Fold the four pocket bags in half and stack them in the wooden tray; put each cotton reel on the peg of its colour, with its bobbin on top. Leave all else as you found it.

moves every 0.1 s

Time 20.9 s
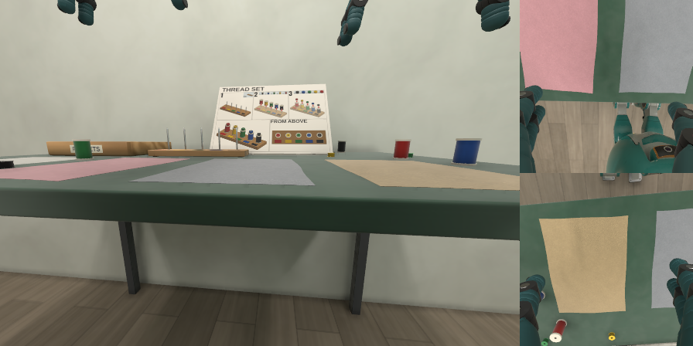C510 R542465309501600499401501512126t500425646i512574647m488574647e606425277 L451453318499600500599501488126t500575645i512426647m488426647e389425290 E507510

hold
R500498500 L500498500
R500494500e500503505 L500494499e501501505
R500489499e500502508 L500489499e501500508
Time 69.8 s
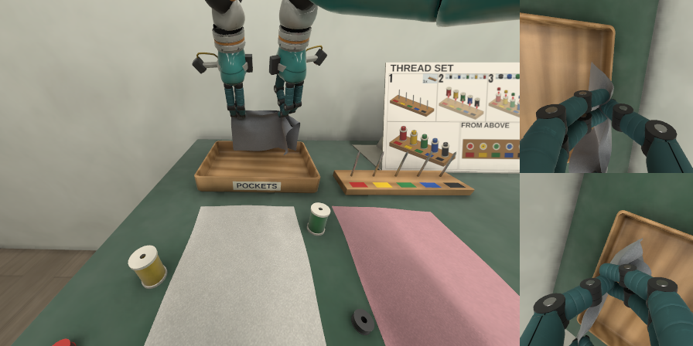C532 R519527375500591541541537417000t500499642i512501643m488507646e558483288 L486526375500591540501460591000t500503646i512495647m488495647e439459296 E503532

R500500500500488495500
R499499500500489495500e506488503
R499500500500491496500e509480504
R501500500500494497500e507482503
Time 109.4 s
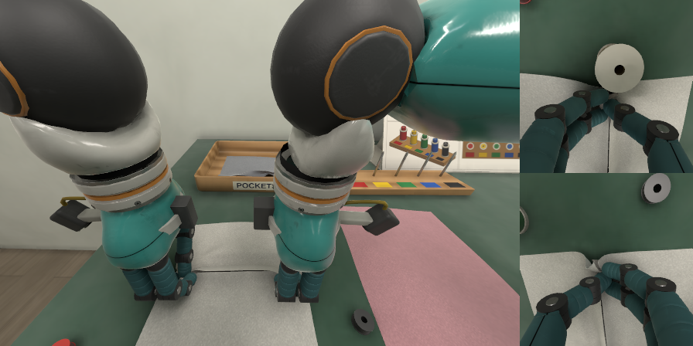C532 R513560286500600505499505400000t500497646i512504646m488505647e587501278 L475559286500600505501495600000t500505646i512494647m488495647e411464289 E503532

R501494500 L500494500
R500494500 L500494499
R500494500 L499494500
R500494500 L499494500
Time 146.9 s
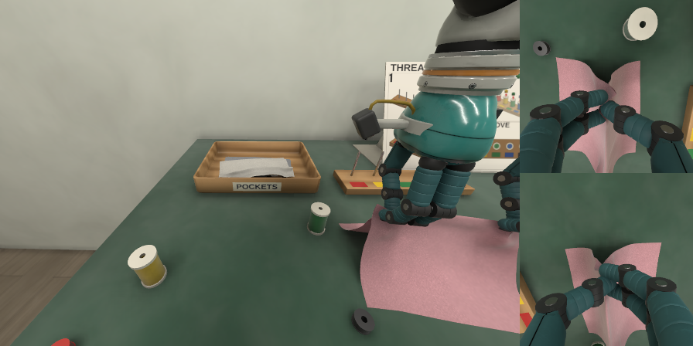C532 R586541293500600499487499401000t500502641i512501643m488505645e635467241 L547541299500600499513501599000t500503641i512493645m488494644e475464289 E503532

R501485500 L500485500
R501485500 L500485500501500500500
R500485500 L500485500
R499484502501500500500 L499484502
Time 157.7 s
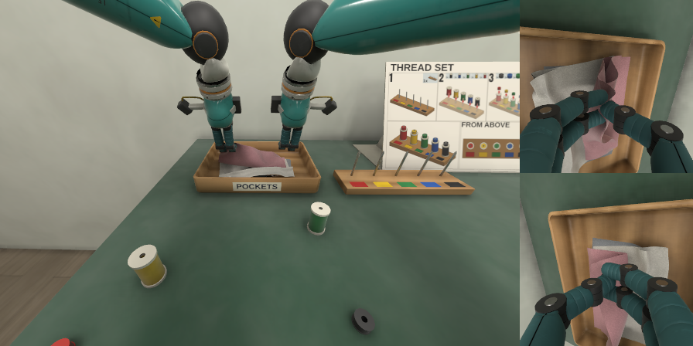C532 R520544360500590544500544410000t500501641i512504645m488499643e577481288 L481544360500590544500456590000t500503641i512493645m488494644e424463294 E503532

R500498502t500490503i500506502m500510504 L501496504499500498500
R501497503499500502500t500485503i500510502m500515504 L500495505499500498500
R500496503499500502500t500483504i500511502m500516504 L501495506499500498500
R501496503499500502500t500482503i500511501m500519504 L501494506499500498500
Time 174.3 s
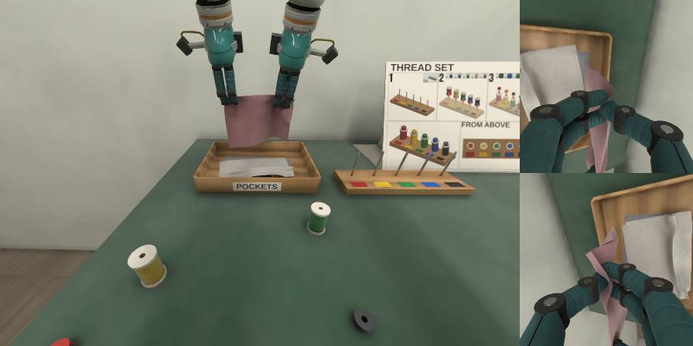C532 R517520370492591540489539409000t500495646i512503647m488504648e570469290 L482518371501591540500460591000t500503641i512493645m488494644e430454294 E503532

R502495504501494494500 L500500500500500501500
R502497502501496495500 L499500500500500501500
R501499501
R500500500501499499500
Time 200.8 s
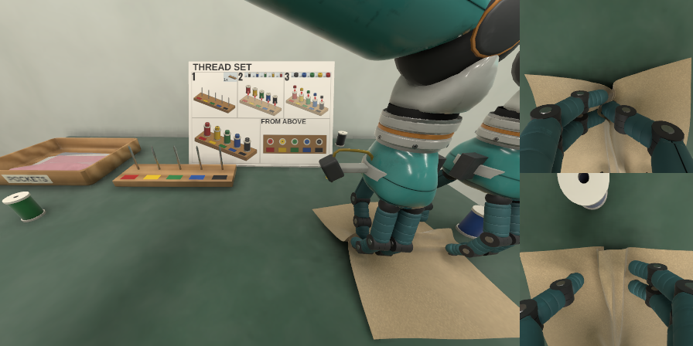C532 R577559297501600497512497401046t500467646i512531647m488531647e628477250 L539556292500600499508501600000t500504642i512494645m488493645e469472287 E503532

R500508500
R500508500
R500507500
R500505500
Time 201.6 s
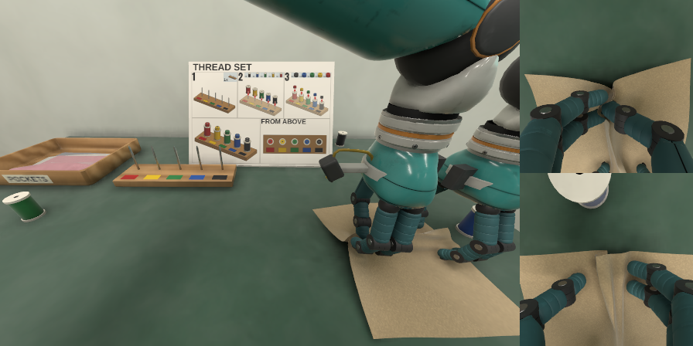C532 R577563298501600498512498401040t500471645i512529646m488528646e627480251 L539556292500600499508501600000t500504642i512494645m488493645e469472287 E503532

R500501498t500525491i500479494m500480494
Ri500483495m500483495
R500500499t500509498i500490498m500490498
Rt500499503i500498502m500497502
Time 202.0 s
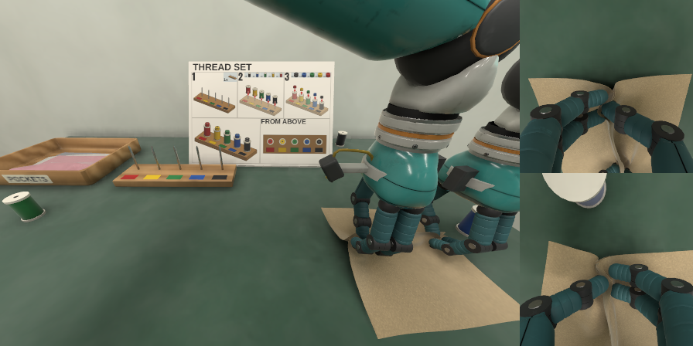C532 R577563297501600498512497401000t500494637i512510641m488509641e627480250 L539556292500600499508501600000t500504642i512494645m488493645e469472287 E503532

R500500499t500495505i500502503m500502503e500496500
Rt500494504
Rt500494504i500504502m500504502
Rt500491503i500507502m500508502
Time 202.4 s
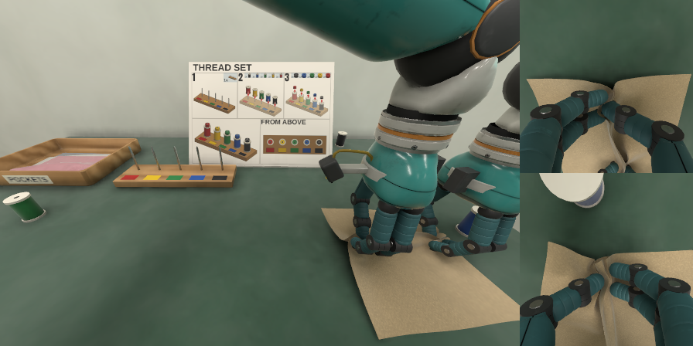C532 R577563297501600498512498401006t500488642i512512644m488511644e627479250 L539556292500600499508501600000t500504642i512494645m488493645e469472287 E503532

Rt500490503i500509502m500509502
Rt500490503m500508502
Rt500493502i500506501m500505501
Rt500498501i500501501m500501501
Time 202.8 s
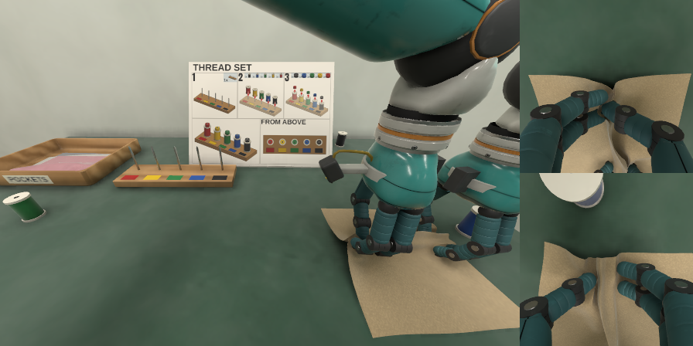C532 R577563297501600498512498401022t500480645i512520646m488520646e627479250 L539556292500600499508501600000t500504642i512494645m488493645e469472287 E503532

hold
Rt500504499i500497499m500496499
Rt500508497i500494498m500494498
Rt500511496i500491497m500491497
Rt500514494i500489496m500489496
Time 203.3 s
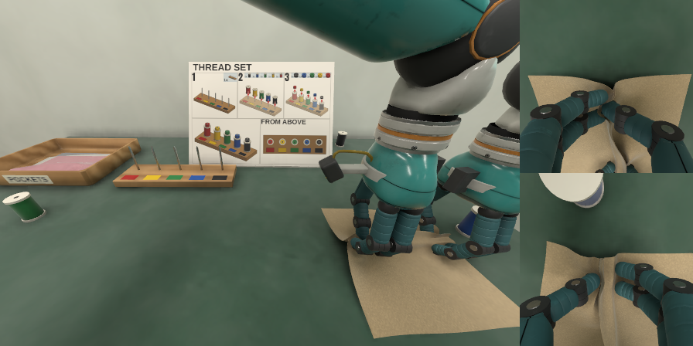C532 R577563297501600498512497401011t500487643i512515645m488515645e627479250 L539556292500600499508501600000t500504642i512494645m488493645e469472287 E503532

Rt500514494i500489496m500488496
Rt500513494i500489496m500488496
Rt500511495i500490497m500490496
Rt500512495i500489497m500489496
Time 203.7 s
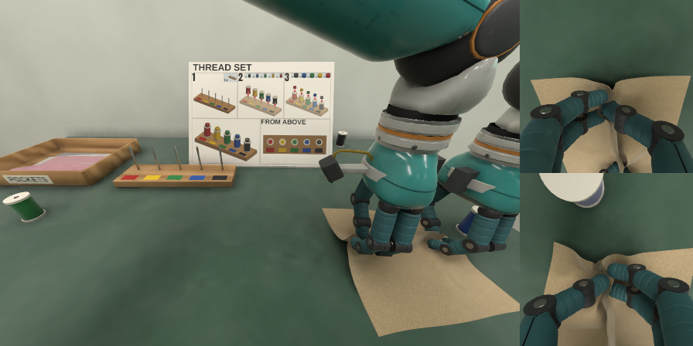C532 R577563297501600498512498401000t500494640i512509643m488508643e627479250 L539556292500600499508501600000t500504642i512494645m488493645e469472287 E503532

Rt500513494i500488496m500489496
Rt500514493m500488495
Ri500487495m500487495
Rt500515492
Rm500487494
Ri500487494m500486494
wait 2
R501499500t500513493i500488495m500488495
R501498500t500503499i500497499m500497499
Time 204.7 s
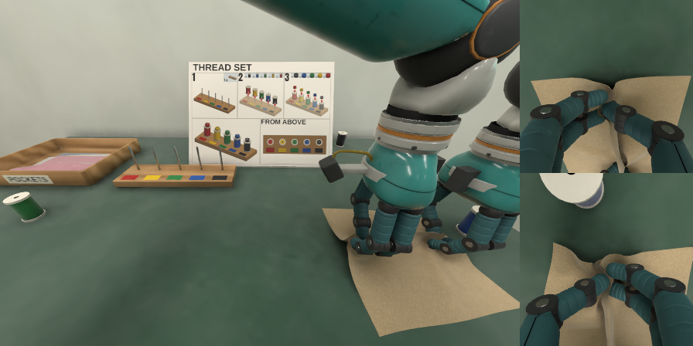C532 R577562297501600498512497401000t500494642i512508644m488507645e627479250 L539556292500600499508501600000t500504642i512494645m488493645e469472287 E503532

R500498500t500491503i500506502m500507501
Rt500487504i500509502m500510502
Rt500486504i500510502m500511502
Rt500492502i500506501m500506501
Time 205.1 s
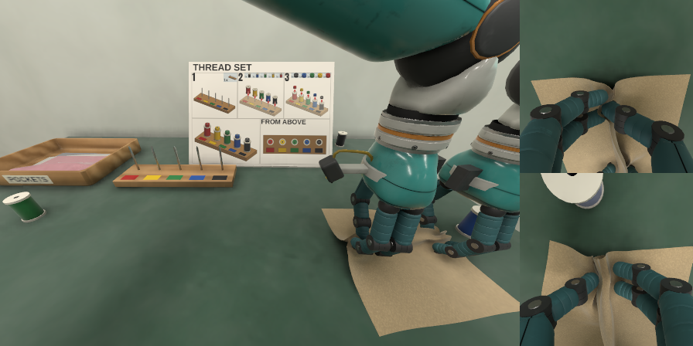C532 R577562297501600498512498401017t500482646i512516646m488517646e627478250 L539556292500600499508501600000t500504642i512494645m488493645e469472287 E503532

R500498500t500498500
R500496500
R500494500
R499494500
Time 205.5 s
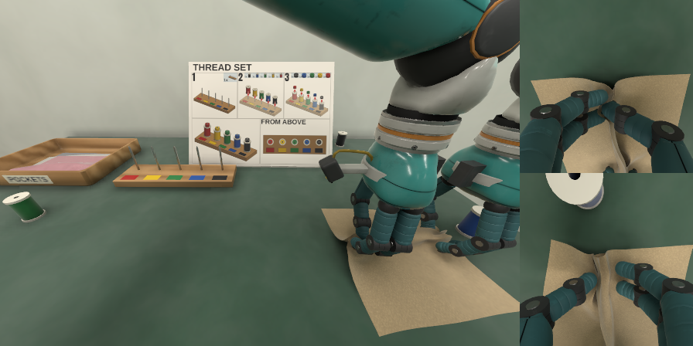C532 R577560297501600498512498401019t500481645i512517646m488518646e628478250 L539556292500600499508501600000t500504642i512494645m488493645e469472287 E503532

R499495500
R500497500
hold
R500499500
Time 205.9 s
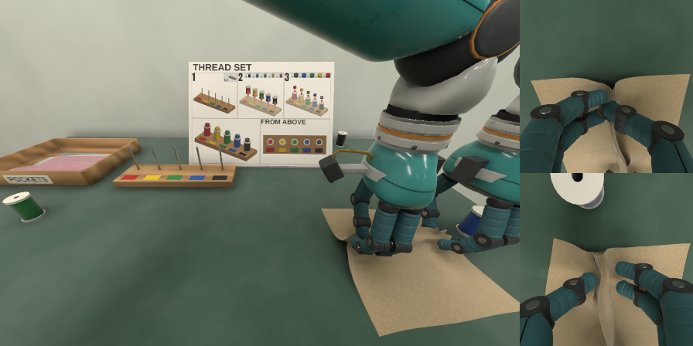C532 R577559297501600498512498401019t500482645i512517646m488518646e628477250 L539556292500600499508501600000t500504642i512494645m488493645e469472287 E503532

Rt500503500i500496500m500496500
Rt500504500m500495500
Rt500504500i500496500
Rt500504500i500495500m500495500
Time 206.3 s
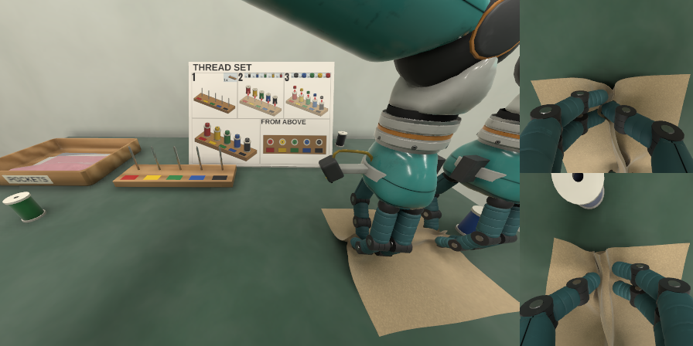C532 R577559297501600498512498401011t500485645i512514646m488513646e628477250 L539556292500600499508501600000t500504642i512494645m488493645e469472287 E503532

Rt500504500m500495500
Rt500504500i500495500m500495500
Rt500504500i500495500m500495500
Rt500504500i500495500m500495500
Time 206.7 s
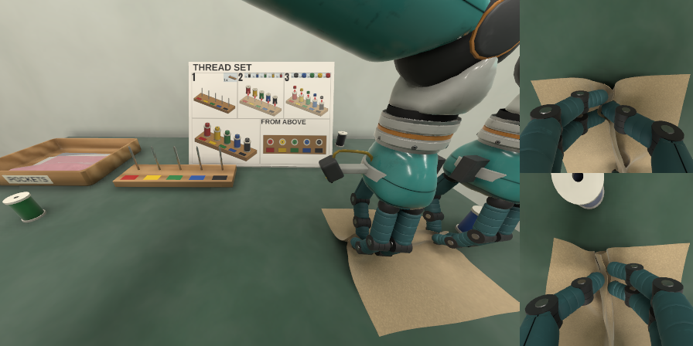C532 R577559297501600498512498401001t500490645i512508647m488508647e628477250 L539556292500600499508501600000t500504642i512494645m488493645e469472287 E503532

Rt500504500i500495500m500495500
Rt500504500i500495500m500495500
Rt500504500i500495500m500495500
Rt500505500i500495500m500495500
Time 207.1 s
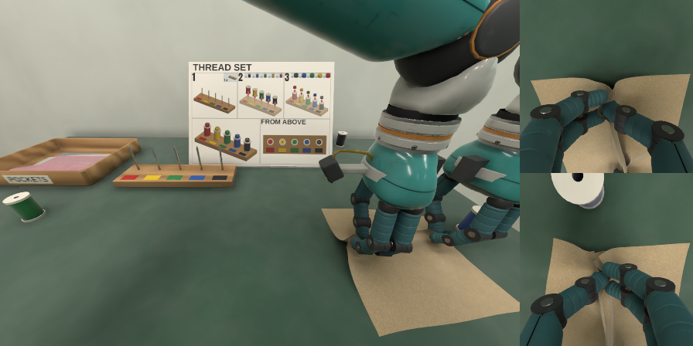C532 R577559297501600498512498401000t500492646i512503647m488505648e628477250 L539556292500600499508501600000t500504642i512494645m488493645e469472287 E503532

Rt500506500m500495499
Rt500503499i500498499m500496498
Rt500513493i500491495m500487494
Rt500522487i500483491m500480489
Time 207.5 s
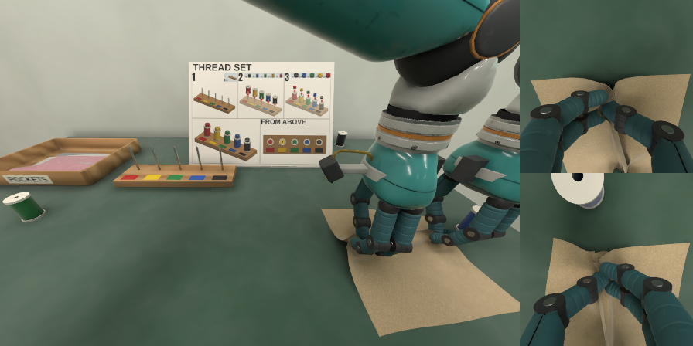C532 R577559297501600498512498401000t500494646i512500646m488505648e628477250 L539556292500600499508501600000t500504642i512494645m488493645e469472287 E503532

Rt500527483i500479489m500475487
hold
Ri500484491
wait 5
R500499500 L500499500
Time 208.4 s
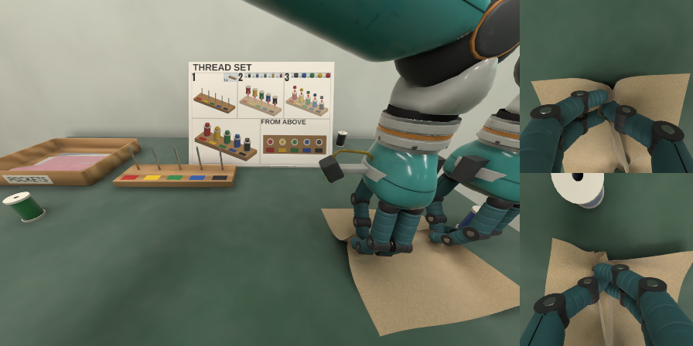C532 R577559297501600498512498401000t500495646i512496645m488504648e628477250 L539556292500600499508501600000t500504642i512494645m488493645e469472287 E503532

R500496500 L500497500500499500500
R500493500 L500495500500498500500
R500491500501500500500 L500494500501498500500
R500491500 L500494500501498500500
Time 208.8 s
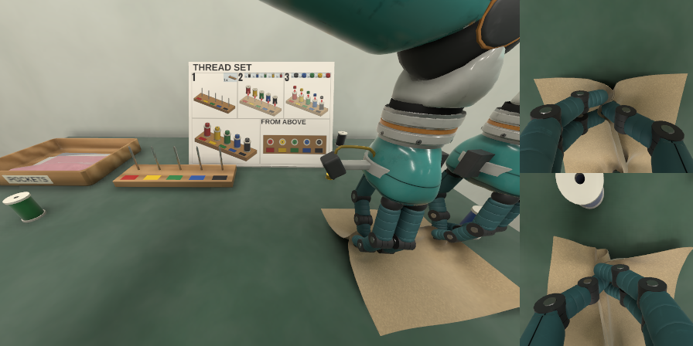C532 R576556297501600498512498401000t500495646i512496645m488504648e628475250 L539554292500600499506501600000t500504642i512494645m488493645e469471287 E503532

R500491500501501500500 L500494500500498500500
R500491500 L500495500500498500500
R500491500 L500494500500498500500
R500491500501500501500 L500493500500498500500
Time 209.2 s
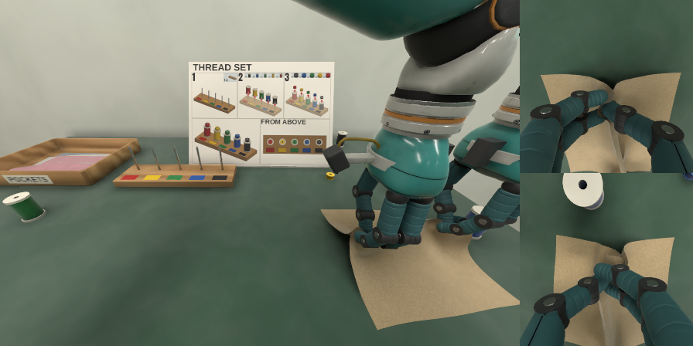C532 R576552297501600499511499401000t500495646i512496645m488504648e629473249 L539552292500600500503500600000t500504642i512494645m488493645e469469288 E503532

R500490500 L500491500500498500500
R500488499 L500489500
R500486499 L500487500500499500500
R500486500 L500487500500499500500
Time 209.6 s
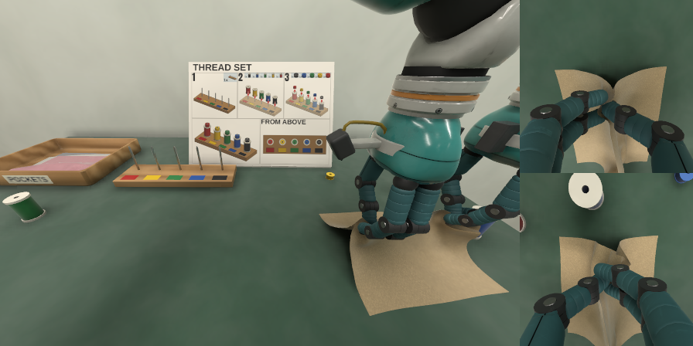C532 R576547296500600500511500401000t500495645i512496645m488504648e630471248 L539547292500600500501500600000t500504642i512494645m488493645e468466288 E503532

R500486501 L500486500500499500500
R500486500 L500486500
R500486500 L500485500500499500500
R500486500 L500486500
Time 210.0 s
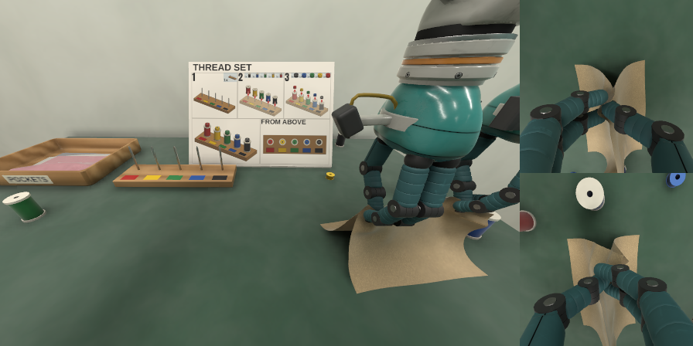C532 R576541296500600500511500401000t500495645i512496645m488504648e630468247 L539541292500600500499500600000t500504642i512494645m488493645e468463288 E503532

R500485500 L500486500
R500485500 L500486500500499500500
R500486500 L499485500
R499486500500501499500 L499485501
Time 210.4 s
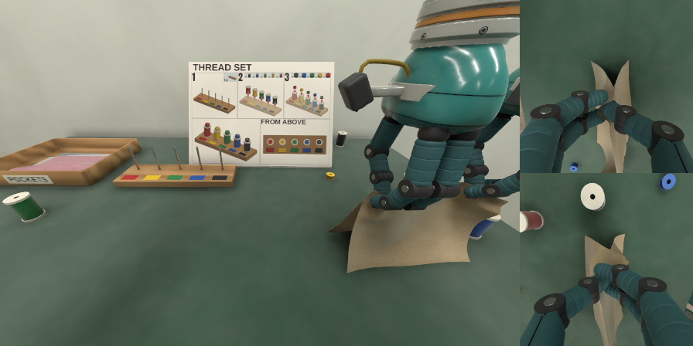C532 R576535297500600500511500401000t500495645i512496645m488504648e630465246 L539535292500600500498500600000t500504642i512494645m488493645e467459288 E503532

R498485501500502499500 L498485503500499500500
R497484502500502500500 L496484504
R496483502500502500500 L495484505
R496484501501503500500 L496484505501500500500
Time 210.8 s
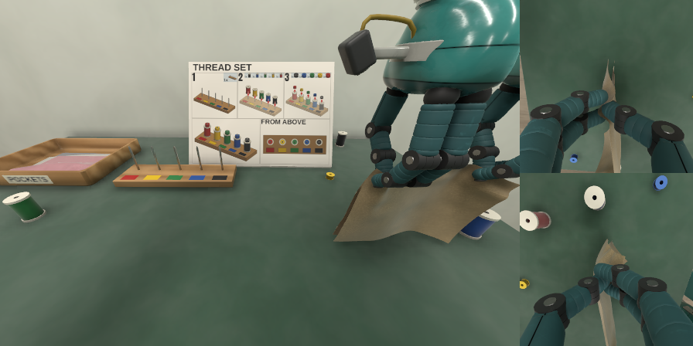C532 R575528297500600500508500400000t500495645i512496645m488504648e630463247 L538528294501600500497500600000t500504642i512494645m488493645e465455288 E503532

R496484501 L496484504501499501500
R496484502501502500500 L495483504
R494485503500502500500e497491504 L494485506501500500500
R492486503500503500500 L492486507
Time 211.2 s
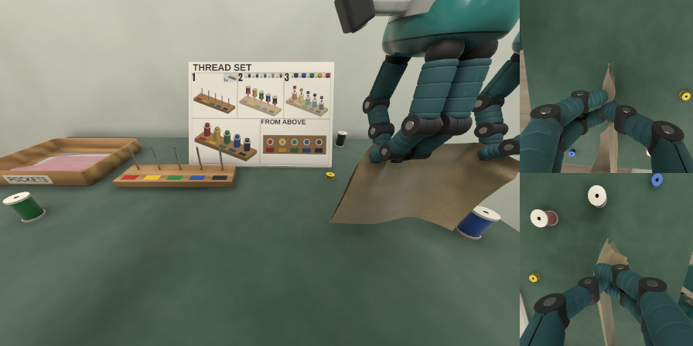C532 R573521298500600502505502400000t500495645i512496645m488504648e629460248 L536521296500600502496498600000t500504642i512494645m488493645e463451288 E503532

R489488504501502500500 L488488507501501500500
R487490506501502500500 L486490508501501500500
R485491507501502500500 L485491509502501500500
R485491506501502500500 L485492509502502500500
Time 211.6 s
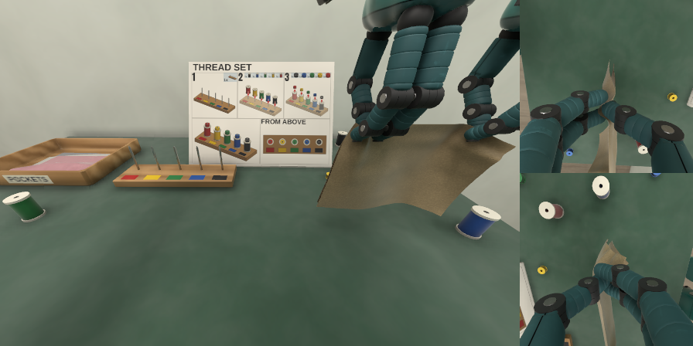C532 R568517300501600503502503400000t500496645i512496645m488504648e626459252 L530517299500600504498496600000t500504642i512494645m488493645e457448289 E503532

R485492506502501500500 L486492508
R487493505501501500500 L487493507501501500500
R492495503501501501500 L491495505
R496497502 L495497503500501500500
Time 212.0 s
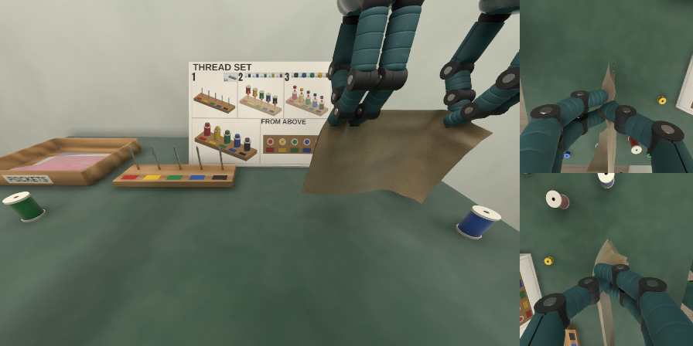C532 R562513302500600505500505400000t500496645i512496645m488504648e623458256 L525514303501600505499495600000t500504642i512494645m488493645e452446289 E503532

hold
hold
hold
hold
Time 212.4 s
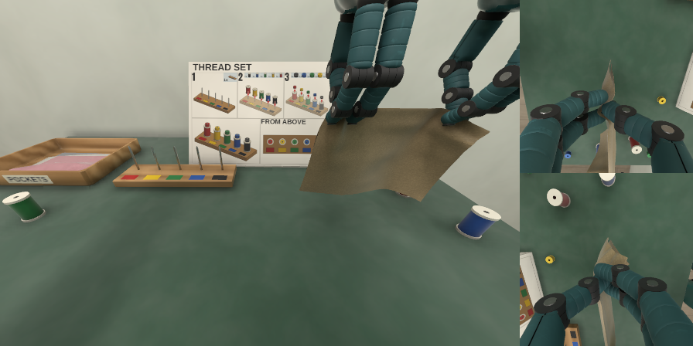C532 R562513303500600505500505400000t500496645i512496645m488504648e623458256 L525513303501600505500495600000t500504642i512494645m488493645e451446289 E503532

hold
hold
B500502500
B500505500
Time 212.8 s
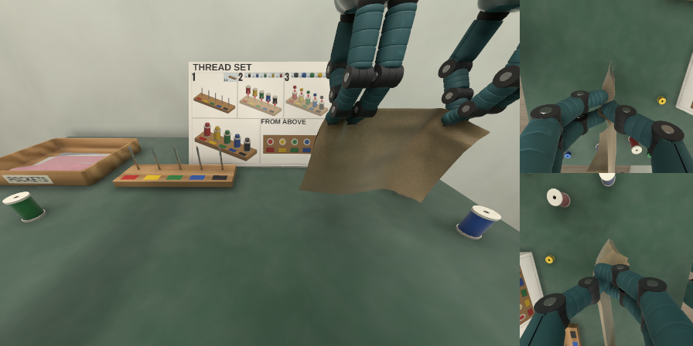C532 R562513303500600505500505400000t500496645i512496645m488504648e622458256 L525513303500600505500495600000t500504642i512494645m488493645e451446289 E503532

B500508500
B500510500
B500512500
B500515500
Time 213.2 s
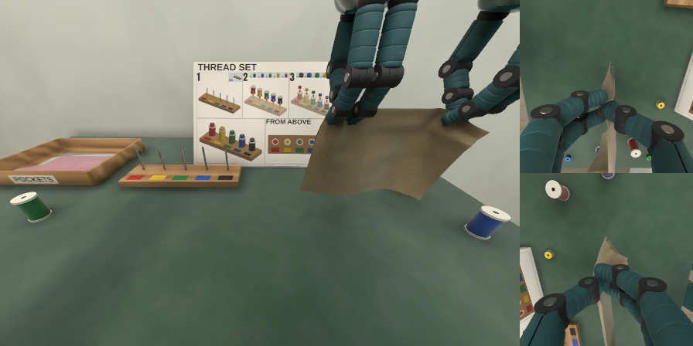C532 R558511302500600505499505400000t500496645i512496645m488504648e618456255 L521511303500600505501495600000t500504642i512494645m488493645e447444290 E503532

B500518500
B500520500
B500522500
B500524500
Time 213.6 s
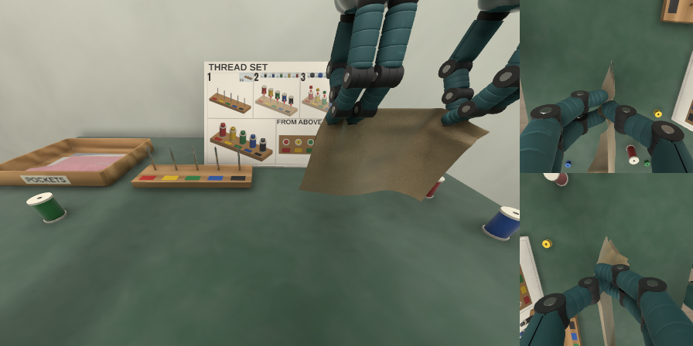C532 R559512302500600505500505400000t500496645i512496645m488504648e620457256 L522512302500600505501495600000t500504642i512494645m488493645e448445289 E503532

B500526500
B500528500
B500529500
B500531500
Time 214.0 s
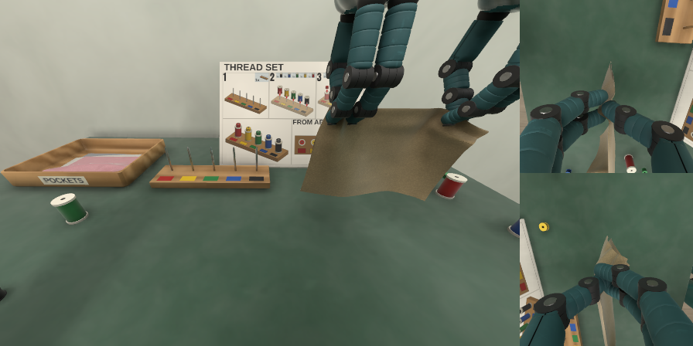C532 R558512302500600505498505400000t500496645i512496645m488504648e619457254 L521512302501600505502495600000t500504642i512494645m488493645e448445289 E503532

B500533500
B500535500
B500536500
B500537500
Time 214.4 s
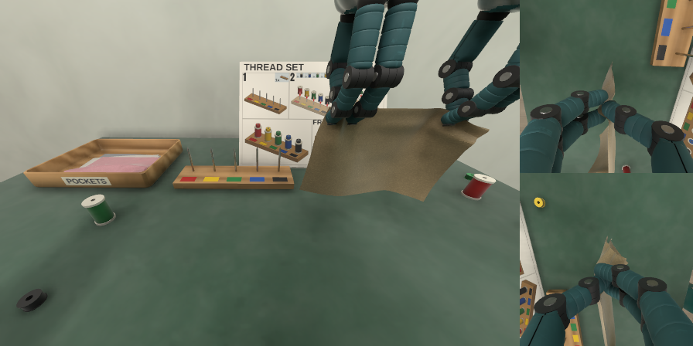C533 R557513301500600505499505400000t500496645i512496645m488504648e617457254 L520513302501600505501495600000t500504642i512494645m488493645e446446289 E503532

B500538500
R500500500 B500539500
B500539500
B500540500
